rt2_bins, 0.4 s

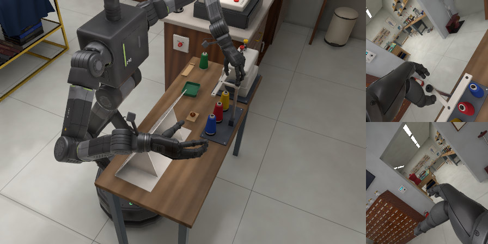R 503 -353 486, 46 88 -7, 89 -46 6, 96, tips 15 -12 123, 21 106 124, 4 106 125, -13 107 122, -28 104 102. L 476 189 328, 12 1 -99, -89 45 -10, 57, tips 15 -11 124, 24 -83 126, 6 -83 126, -10 -40 66, -21 -39 60. Base. Camera 748 -1006 1240, -28 64 -71, 91 42 3

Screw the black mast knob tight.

0 127 128 129 128 128 128 0 128 128 128 128 128 128 128 128 128 128 128 128 128 128 128 102 142 149 130 97 157 104 128 128 128 128 128 128 128 128 128 128 128 128 128 128 128 128 128 128
